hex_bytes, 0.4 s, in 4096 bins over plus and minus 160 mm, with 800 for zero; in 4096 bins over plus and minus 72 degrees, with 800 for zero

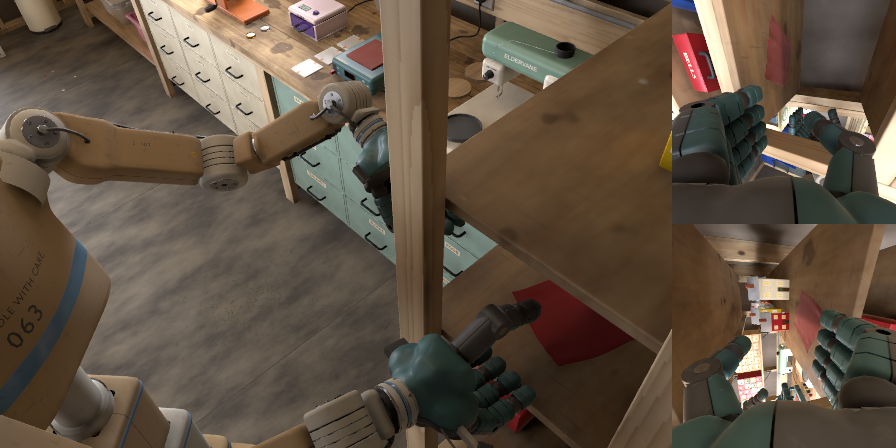R 153 716 423, 82 25 51, -19 97 -16, 98, tips 0 -63 180, 43 60 183, 14 60 183, -14 60 183, -43 60 183. L 97 723 678, 56 41 -72, 25 -91 -33, 58, tips 0 44 181, 43 -40 183, 14 -40 183, -14 -40 183, -43 -40 183. Camera 2055, -8 73 68, 99 11 0

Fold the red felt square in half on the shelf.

7F380580B80380E8225E780080080080080080080080080080080080080080080081180E8197F68017F0A23800800800800800800800800800800800800800800800
